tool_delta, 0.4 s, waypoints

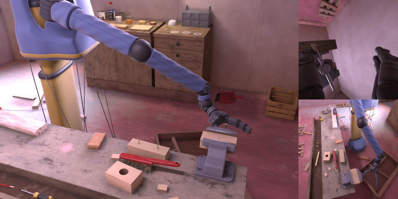R 419 889 1174, 43 28 -86, 90 -25 36, 152, tips 0 -104 170, 15 90 178, -15 91 178. Camera 1775, -1 49 87, 100 3 0

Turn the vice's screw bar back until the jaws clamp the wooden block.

R500507505498500501500t500529512i500500500m500499499
